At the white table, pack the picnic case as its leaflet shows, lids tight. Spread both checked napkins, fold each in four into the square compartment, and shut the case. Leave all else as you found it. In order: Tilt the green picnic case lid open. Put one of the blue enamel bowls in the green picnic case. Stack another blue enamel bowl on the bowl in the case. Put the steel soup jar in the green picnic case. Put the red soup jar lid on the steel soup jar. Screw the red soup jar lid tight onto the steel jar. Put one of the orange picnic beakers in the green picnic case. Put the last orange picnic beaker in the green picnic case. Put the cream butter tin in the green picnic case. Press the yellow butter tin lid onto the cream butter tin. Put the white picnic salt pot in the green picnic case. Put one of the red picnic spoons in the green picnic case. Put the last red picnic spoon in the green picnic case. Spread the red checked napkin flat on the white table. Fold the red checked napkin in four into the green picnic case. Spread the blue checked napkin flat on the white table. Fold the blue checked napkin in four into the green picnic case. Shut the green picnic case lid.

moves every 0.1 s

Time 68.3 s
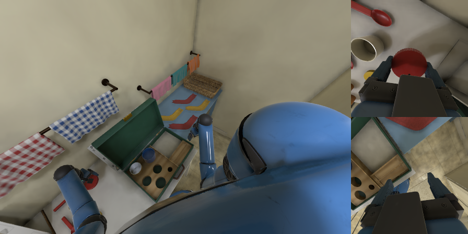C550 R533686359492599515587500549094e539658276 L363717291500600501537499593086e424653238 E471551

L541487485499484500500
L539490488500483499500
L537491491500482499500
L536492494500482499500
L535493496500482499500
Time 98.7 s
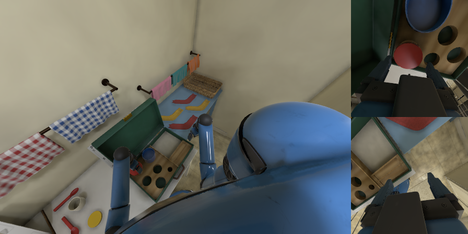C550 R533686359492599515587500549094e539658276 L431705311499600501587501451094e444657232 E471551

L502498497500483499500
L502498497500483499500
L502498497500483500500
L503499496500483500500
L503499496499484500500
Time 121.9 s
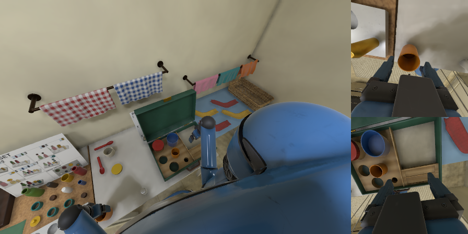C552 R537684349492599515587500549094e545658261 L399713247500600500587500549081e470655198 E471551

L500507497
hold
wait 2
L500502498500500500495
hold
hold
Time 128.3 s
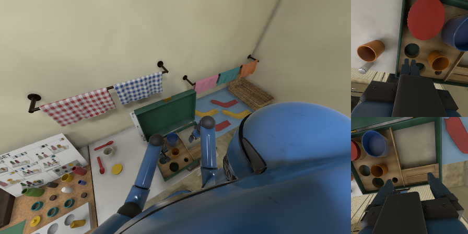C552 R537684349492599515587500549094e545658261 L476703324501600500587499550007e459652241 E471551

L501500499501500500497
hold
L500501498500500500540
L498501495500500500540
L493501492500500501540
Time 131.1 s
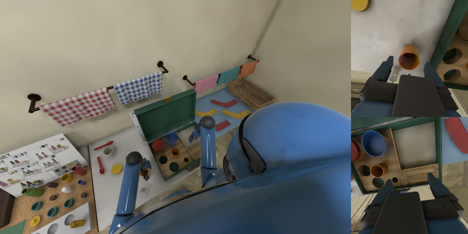C552 R537684349492599515587500549094e545658261 L448711302500600500587500549084e451658217 E471551

L501504499
L501508499
L501512498501500500500
L501515498
L501515498
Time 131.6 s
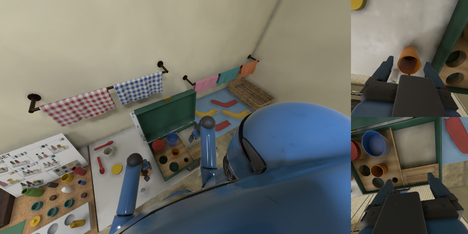C552 R537684349492599515587500549094e545658261 L448717302500600500587500549084e451658216 E471551

L501513499
L501509499
L502505499
L502503499
hold
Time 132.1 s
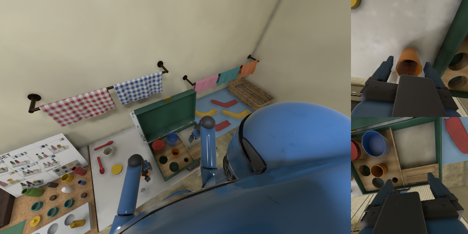C552 R537684349492599515587500549094e545658261 L448720303500600500587500549084e451658216 E471551

L501501498
hold
L501501498500500500495
hold
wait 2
L502501499500500500495
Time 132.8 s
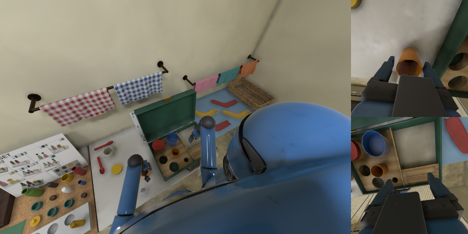C552 R537684349492599515587500549094e545658261 L448720302500600500587500549079e451658216 E471551

hold
L501500499500500500495
hold
L501501498500500500495
hold
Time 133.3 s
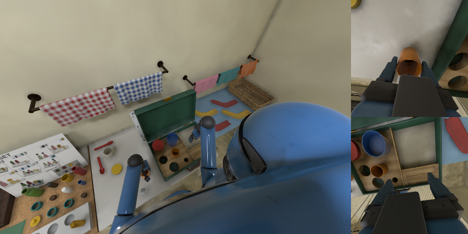C552 R537684349492599515587500549094e545658261 L448720302500600500587500549064e451658216 E471551

L501501499500500500495
hold
L502501499500500500495
hold
L501501498500500500495
hold
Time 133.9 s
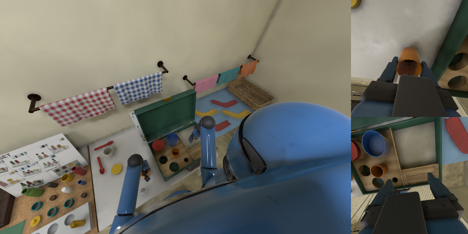C552 R537684349492599515587500549094e545658261 L448720302500600500587500549061e451658217 E471551

hold
hold
L502498499
L502494499
L502487499
L502480499501500501500
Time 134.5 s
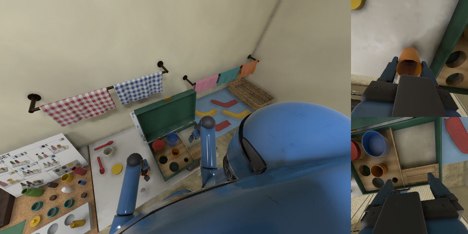C552 R537684349492599515587500549094e545658261 L448715303500600500587500549061e451658216 E471551

L504474500
L507470502
L514472507
L522478513
L528487519
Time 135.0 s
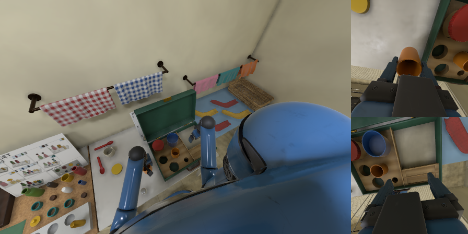C552 R537684349492599515587500549094e545658261 L455701308499600501587500549061e452657221 E471551

L530496521
L531500521
L531501521
L530501521
L529502521
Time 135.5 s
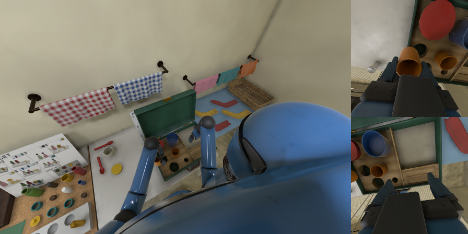C552 R537684349492599515587500549094e545658261 L472701320499600501587500549061e457654235 E471551

L526508517
L521515513
L512518507
L505517501500500500500
L501513498
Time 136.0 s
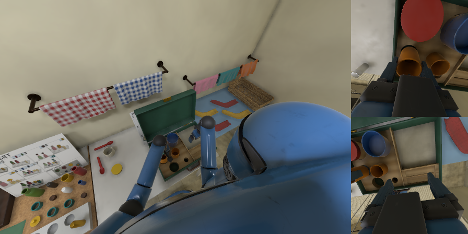C552 R537684349492599515587500549094e545658261 L479709325499600500587500550061e460651242 E471551

L501508498
L501504498
hold
hold
hold
L500501498500501500500
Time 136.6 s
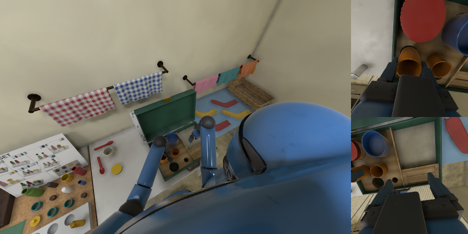C552 R537684349492599515587500549094e545658261 L479710325500600500587500550061e460651242 E471551

L499502498
L500503498
L501505498
L501506498
L501506499
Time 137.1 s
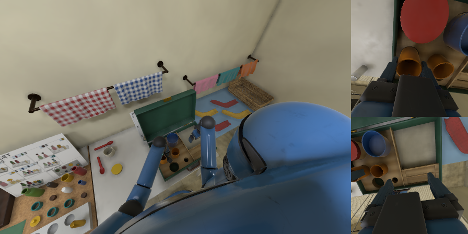C552 R537684349492599515587500549094e545658261 L478712325500600500587500549061e460651242 E471551

L501506499
L501505498
L501505498
L502506498
L502506499
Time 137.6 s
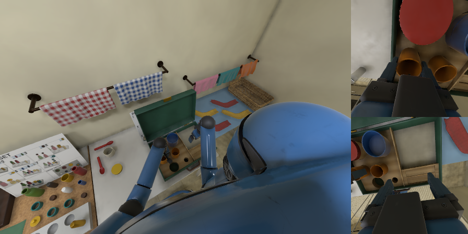C552 R537684349492599515587500549094e545658261 L478715325500600500587500549061e460651242 E471551

L501505498
L501505498
L501506498
L501506499
L501505498
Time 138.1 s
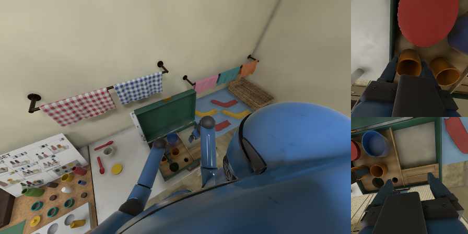C552 R537684349492599515587500549094e545658261 L479718326500600500587500549061e460651243 E471551

R500500498 L500499498
R500500499
L501500499
hold
hold
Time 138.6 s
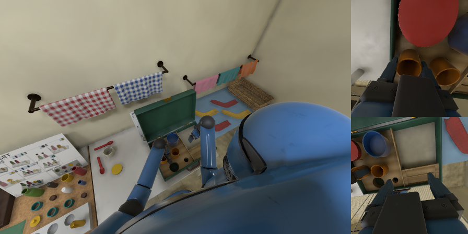C552 R536683349492599515587500549094e545658261 L478718325500600500587500549061e460651242 E471551

hold
L501500498500500500516
hold
hold
hold
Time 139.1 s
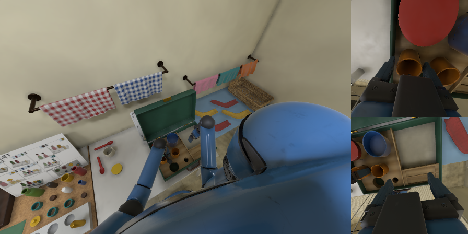C552 R536683349492599515587500549094e545658261 L478718325500600500587500549076e460651242 E471551

hold
hold
L502497498
L502493498
L501487498
L499482498499500500503
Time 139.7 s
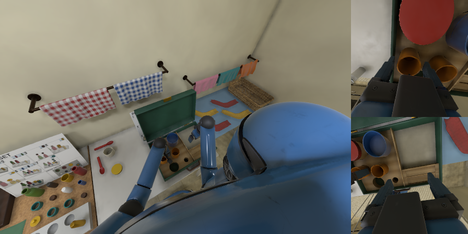C552 R536683349492599515587500549094e545658261 L478714325500600500587500549077e460651242 E471551

L490479495
L479479491500499500505
L468488490503500501500
L461497491505500503500
L457501493505500503500
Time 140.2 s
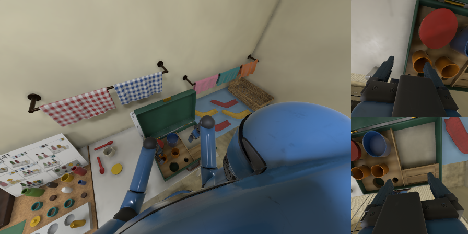C552 R536683349492599515587500549094e545658261 L465706322499600504587499549082e455654235 E471551

L456502496505500503500
L457502499505500504500
L457502500505500504503
L457502502506500504500
L457503503506500504504
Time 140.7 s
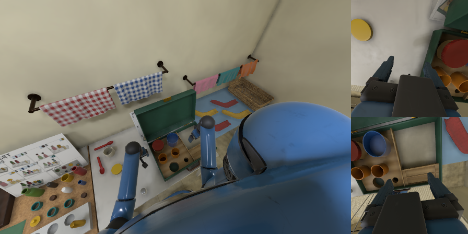C552 R536683349492599515587500549094e545658261 L440706322493599514587499549082e450656228 E471551

L457502503505500504500
L457502504505500504500
L457502505506500503500
L457503506506500503500
L458503506505500504500
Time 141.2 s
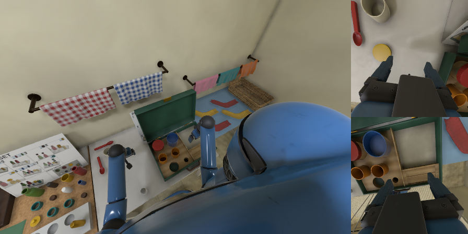C552 R536683349492599515587500549094e545658261 L415707325487596524587499549086e446656228 E471551

L458502507505499504500
L458503508505499503500
L458504508505500503503
L458504510505500503500
L459505510505500503500
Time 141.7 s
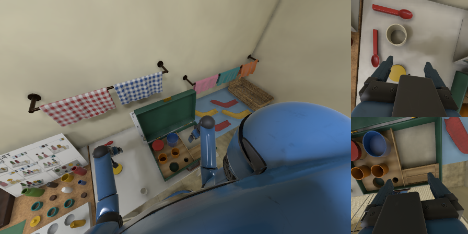C552 R536683349492599515587500549094e545658261 L391709331482593532587500549086e440654234 E471551

L463505512506500504500
L467505513506500504500
L476506512505500503500
L486508509503500502500
L493505507
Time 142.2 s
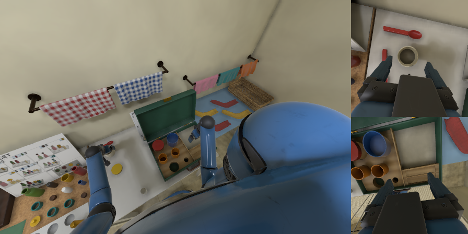C552 R536683349492599515587500549094e545658261 L375714337478589539587500549089e433651240 E471551

L496500505502500501500
hold
L498491504503500502500
hold
hold
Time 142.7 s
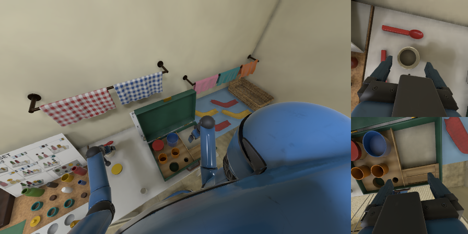C552 R536683349492599515587500549094e545658261 L374717337478589539587500549089e432650241 E471551

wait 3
L497488505
hold
L497488505
hold
L497489504
hold
L496489502 B500500499
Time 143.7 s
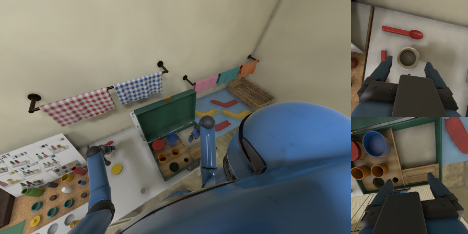C552 R536683349492599515587500549094e545658261 L374717338478589539587500549089e432650241 E471551

L495489501503499502500 B500500497
L494489499 B500501495
L493490497502498501500 B501501493
L492491494502498501500 B501501491
L490492492502498501500 B501501489
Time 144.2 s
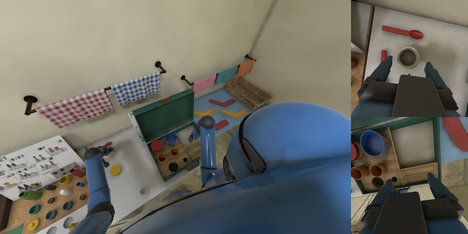C552 R536683349492599515587500549094e545658261 L372717335477589539586500551089e432651240 E471551

L489493490502497501500 B501502487
L489493488502497501500 B501502486
L489495485501497501500 B501502484
L489496483501496501500 B501502482
L488496482501496501500 B501503481
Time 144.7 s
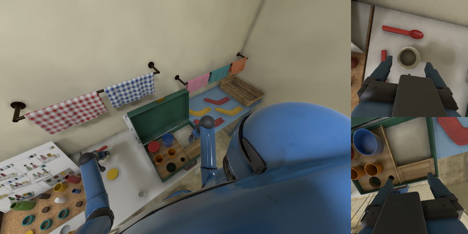C552 R536683349492599515587500549094e545658261 L367717326475589537583500556089e432652235 E471551

L488499480500496501500 B501503480
L488500478500496500500 B501503479
L488500477500495500500 B501503478
L488500476500495500500 B502503478
L489501475500495500500 B502503477
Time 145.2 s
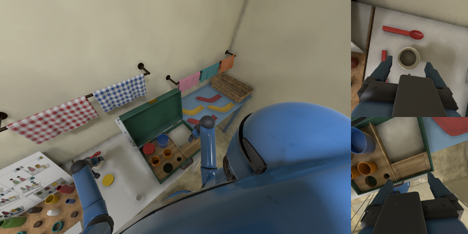C552 R536683349492599515587500549094e545658262 L360716315472589535578500563089e433654230 E471551

L489501475500495500500 B501503477
L490501474500495500500 B501503477
L490500474500496501500 B502503477
R502501498 L490501474500496500500 B502503477
L490501475500495500500 B501503477
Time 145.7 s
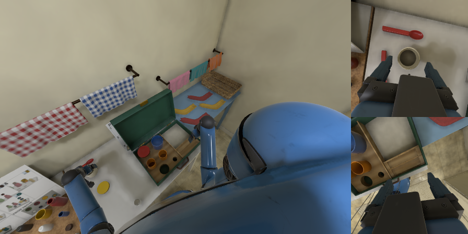C552 R536683349492599515587500549094e545658261 L354717303469589533573500569089e435655225 E471551

L492501475500495500500 B501503478
L493501475500496500500 B502502479
L493500476500496500500 B502502480
L494501479500496500500 B501502481
L495501480500496500500 B500503482
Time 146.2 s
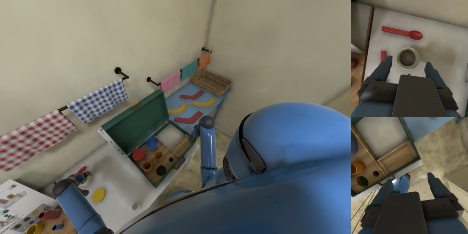C552 R536683349492599515587500549094e545658262 L349716289467589530566499575089e437656220 E471551

L495501481500497500500 B500502484
L495501483500497500500 B500502486
L496501485500497500500 B500501488
L497501487499498500500 B500501489
L498501489499498500500 B500501491
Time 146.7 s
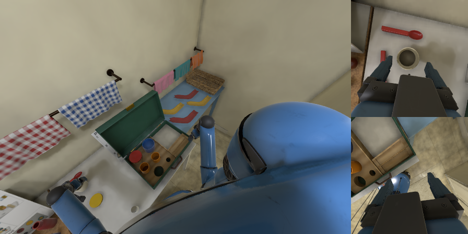C551 R536683350492599515587500549094e544658263 L346717282465589528562500578089e438657219 E471551

L499501491 B500501493
L499501493500499500500 B500500495
L499501495 B500500497
hold
hold
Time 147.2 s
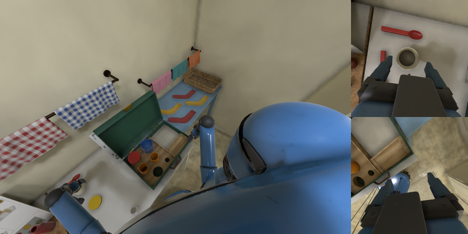C551 R535683351492599515587500549094e544658264 L345717280465589527561500579089e438657219 E471551

R500500499 L501500499
L501500499498500498500
L500501499496500495500
L498502499495500492500
L498502499493500490500
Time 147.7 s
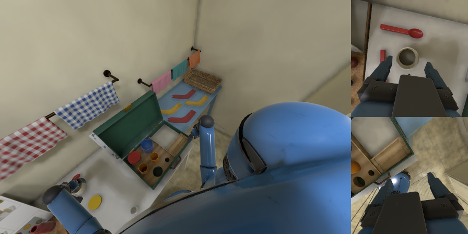C551 R535683351492599515587500549094e544658264 L345717280471593522561500579089e433656221 E471551

L498501499492500490500
L498501499492500490500
L498501499492500489500
L499500499492500489500
L499500498493499491500
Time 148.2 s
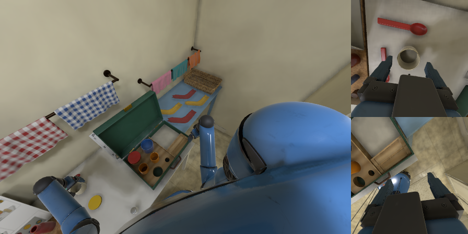C551 R535683351492599515587500549094e544658264 L343718280491599507561500579089e420651230 E471551

L500500498494499492500
L500500498495500494500
L500500498497500497500
hold
L502499499500500499500
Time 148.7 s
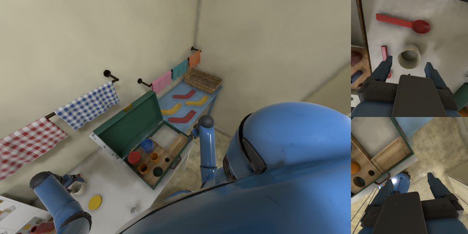C551 R535683351492599515587500549094e544658264 L343718280500600500560500580089e414647234 E471551

hold
L501500498
hold
hold
hold
hold
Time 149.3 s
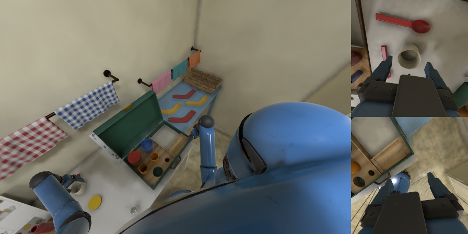C551 R535683351492599515587500549094e544658264 L343718280500600500560500580089e413647234 E471551

L501503499
L501506499
L501509499
L501511498
L501511498501500501500
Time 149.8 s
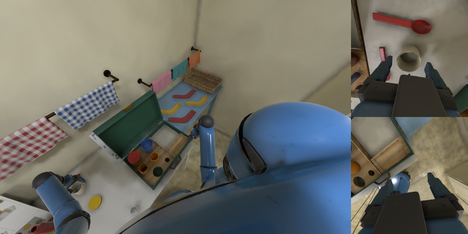C551 R535683351492599515587500549094e544658264 L343721280500600500560500580089e412646235 E471551

L501509498
L501506498
L501503499
hold
hold
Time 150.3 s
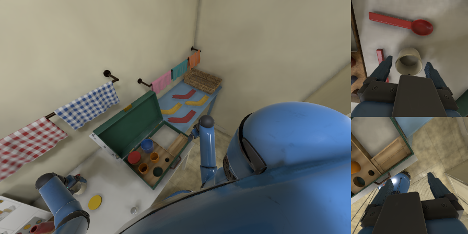C551 R535683351492599515587500549094e544658264 L342725281500600500560500580089e412646235 E471551

L501499498
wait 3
L502500498
hold
L502500498
hold
hold
L502500498500500500495
hold
hold
L501499498500500500495
